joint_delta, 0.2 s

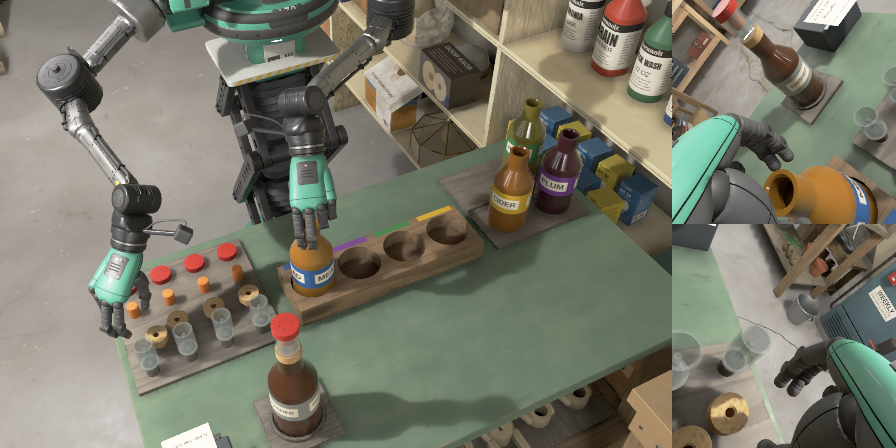R joints 50 62 -54 80 37 -69 70, 551 -493 83, -1 -1 -100, 66 -75 0, 48, tips 15 15 124, 24 79 125, 6 78 125, -10 40 66, -22 39 60. L joints 90 -10 -91 50 -118 63 -135, 588 -165 196, -1 5 -100, -94 35 2, 52, tips 15 -13 124, 24 -81 126, 6 -80 126, -10 -41 66, -21 -39 60. Torso joints 343. Base. Camera 1367 -437 1043, -65 27 -71, 41 91 -3

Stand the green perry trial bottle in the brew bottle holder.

R500500500501500499500501t500500500i500500500m500500500r500501500l500500500 L521529509542508525511499t499501500i500500500m500500500r500500500l500500500 B500500500
